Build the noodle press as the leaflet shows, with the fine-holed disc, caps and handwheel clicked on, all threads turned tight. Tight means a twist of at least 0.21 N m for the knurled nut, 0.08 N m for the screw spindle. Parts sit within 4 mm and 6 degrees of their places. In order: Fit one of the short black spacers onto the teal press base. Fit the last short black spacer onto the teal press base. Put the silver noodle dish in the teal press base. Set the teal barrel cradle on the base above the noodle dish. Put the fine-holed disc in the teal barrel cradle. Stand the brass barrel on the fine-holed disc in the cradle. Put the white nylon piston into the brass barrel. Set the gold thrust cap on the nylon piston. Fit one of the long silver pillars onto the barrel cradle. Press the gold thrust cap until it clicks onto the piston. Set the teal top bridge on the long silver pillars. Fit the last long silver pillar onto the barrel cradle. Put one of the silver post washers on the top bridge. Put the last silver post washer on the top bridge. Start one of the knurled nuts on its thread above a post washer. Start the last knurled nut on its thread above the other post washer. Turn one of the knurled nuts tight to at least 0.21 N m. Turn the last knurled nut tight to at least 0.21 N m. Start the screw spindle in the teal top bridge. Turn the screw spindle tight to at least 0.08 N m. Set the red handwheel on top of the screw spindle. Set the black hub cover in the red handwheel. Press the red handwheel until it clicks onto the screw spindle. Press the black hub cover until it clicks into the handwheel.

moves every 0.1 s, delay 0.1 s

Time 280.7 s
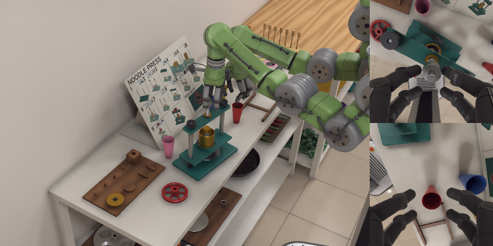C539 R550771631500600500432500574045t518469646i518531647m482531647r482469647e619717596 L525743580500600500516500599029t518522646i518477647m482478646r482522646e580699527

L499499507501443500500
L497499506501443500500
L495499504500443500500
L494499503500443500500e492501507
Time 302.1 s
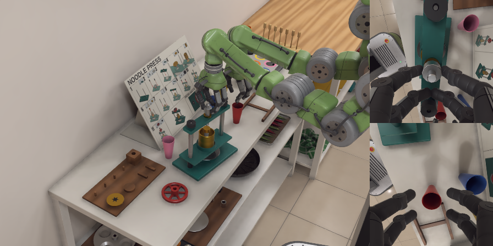C539 R550771631500600500432500574045t518469646i518531647m482531647r482469647e619716596 L524751583500600500432500573022t518519647i518481647m482493643r482506643e579700530

L503500490500558500500
L501500490500559500500e501497494
L499500490500559500500e500501495
L498500490500559500500i499517494e498501496
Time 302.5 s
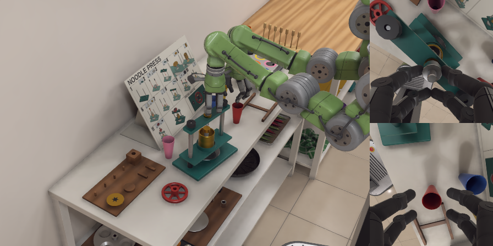C539 R550771631500600500432500574045t518469646i518531647m482531647r482469647e618716596 L526751580500600500509500600022t518520647i518481647m482493643r482506643e581698526

L496500491500559500500i499517494e497500497
L494500493500559500500i499517494e496498498
Re499501500 L494500494500555500500i498517494e496493499
L497499496500535500500i498517494
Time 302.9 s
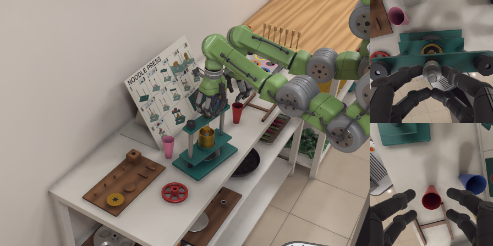C539 R550771631500600500432500573045t518469646i518531647m482531647r482469647e618716596 L524752577500600500581500559022t518520647i518481647m482493643r482506643e581698525

L500499498500514500500i498516494
Li498517494
Li498517494
Li498517494
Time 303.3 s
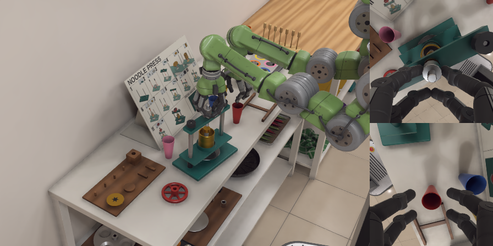C539 R550771631500600500432500574045t518469646i518531647m482531647r482469647e619717596 L522752576500600500595500531023t518520647i518481647m482493643r482506643e580696525

Li498517494
Lt500494498i499509497m500501499r500499499
Lt500501500i500501500m500501500r500499500
Li500499500m500499500r500501500
Lt500502500i500499500m500498500r500502500
Lt500502500i500499500m500497500r500503500
Lt500503500i500498499m500497500r500503500
Li500497499m500496500r500504500
hold
Lt500499500i500499500m500493502r500507502
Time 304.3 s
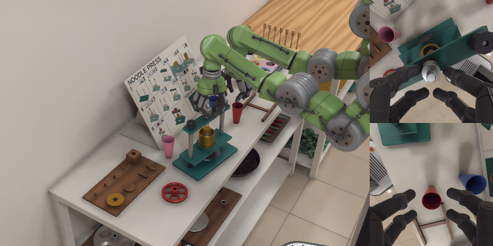C539 R550771631500600500432500574045t518469646i518531647m482531647r482469647e619717596 L523752576500600500595500531031t518524647i518477647m482489643r482511643e580696525

L502499499500487500500m500492503r500508503
L505499501500465500500i500501500m500492503r500508503
L507500503500448500500m500494502r500506502
L508500505500442500500r500504501
